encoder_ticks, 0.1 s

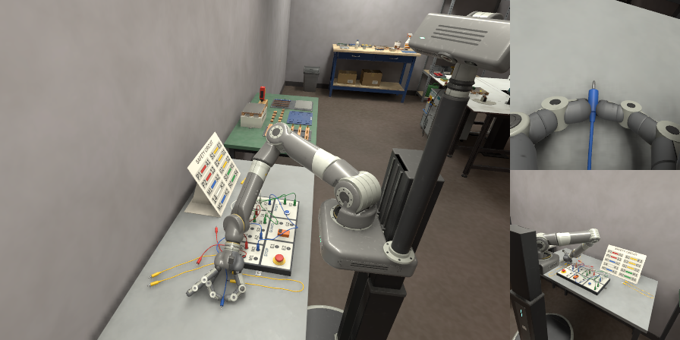R joints 49 78 47 117 -1 17 -41, 490 197 870, 5 79 -61, 99 6 15, 4, tips 0 -17 158, 30 117 163, 0 11 160, -30 121 160. Torso joints 874. Base. Camera 303 886 1844, 10 -85 -51, -99 -13 2
2602,2939,2588,3383,2040,2247,1582,4,0,-17,158,30,117,163,0,11,160,-30,121,160,874,0,0,2048

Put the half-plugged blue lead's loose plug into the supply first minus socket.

2604,2927,2594,3391,2043,2253,1587,0,0,6,142,30,109,169,0,-25,131,-30,113,167,874,0,0,2048
